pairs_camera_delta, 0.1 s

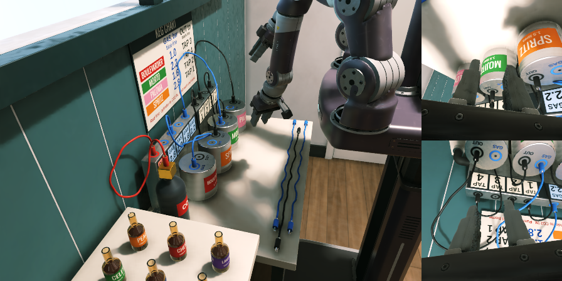R 173 -341 1225, -52 64 57, 0 67 -74, 34. L 174 -72 1095, -14 56 82, -91 24 -32, 34. Base. Camera 740, -7 -84 -54

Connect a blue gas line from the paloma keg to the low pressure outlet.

R: position x=+50 y=+40 z=+21 rotation rx=+2.6 ry=+6.2 rz=-15.1 | L: position x=+2 y=+54 z=-38 rotation rx=-11.5 ry=+7.3 rz=-1.1 | base forward=+0 left=+0 turn_left=+0.0
